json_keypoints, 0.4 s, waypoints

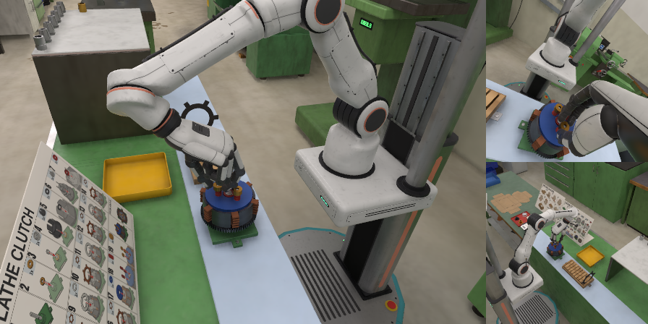R 499 85 976, -9 -1 -100, -97 21 8, 16, tips 24 52 175, 36 87 178, 9 92 180, -14 59 83, -31 58 76. Base. Camera 643 704 1498, -26 -77 -59, -95 30 4
{"arm": {"points": [509.2, 86.4, 1095.6, 516.2, 81.2, 974.6, 481.0, 88.8, 977.6], "thumb": [23.9, 52.1, 175.2], "index": [35.6, 87.4, 178.2], "middle": [9.4, 91.7, 179.5], "ring": [-14.3, 59.4, 83.5], "little": [-31.4, 58.2, 75.6]}, "base": [0.0, 0.0, 0.000]}

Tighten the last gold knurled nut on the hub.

{"arm": {"points": [505.9, 97.2, 1109.7, 515.4, 102.6, 988.5, 481.7, 80.0, 991.7], "thumb": [22.4, 47.7, 175.2], "index": [34.2, 87.5, 177.0], "middle": [9.5, 93.4, 179.0], "ring": [-14.2, 58.8, 85.6], "little": [-31.0, 58.2, 75.9]}, "base": [0.2, 0.2, 0.000]}
